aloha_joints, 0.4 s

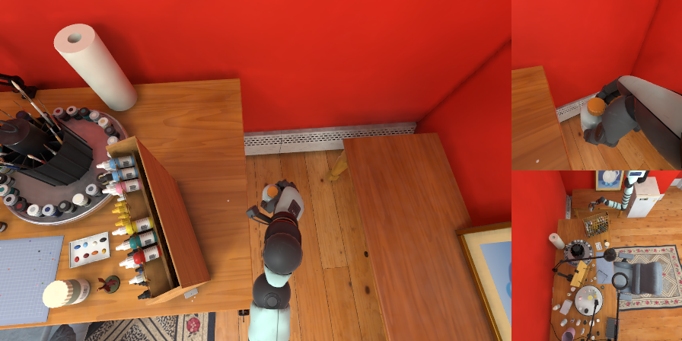R joints 9 -10 123 11 -66 38, 441 -66 139, 38 33 -87, 66 -75 0, 45, tips 15 16 124, 23 76 125, 5 76 125, -12 42 56, -28 39 51. Torso joints 323. Base. Camera 256 -5 813, 36 -3 -93, -8 -100 0
[0.149, -0.180, 2.142, 0.200, -1.149, 0.659, 0.47, 0.015, 0.016, 0.124, 0.023, 0.076, 0.125, 0.005, 0.076, 0.125, -0.012, 0.042, 0.056, -0.028, 0.039, 0.051, 0.323, 0.000, 0.000, 0.000]

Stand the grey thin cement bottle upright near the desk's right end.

[0.149, -0.184, 2.145, 0.202, -1.149, 0.658, 0.32, 0.016, 0.029, 0.122, 0.023, 0.070, 0.124, 0.005, 0.069, 0.123, -0.012, 0.042, 0.056, -0.027, 0.039, 0.052, 0.323, 0.029, -0.011, 0.000]
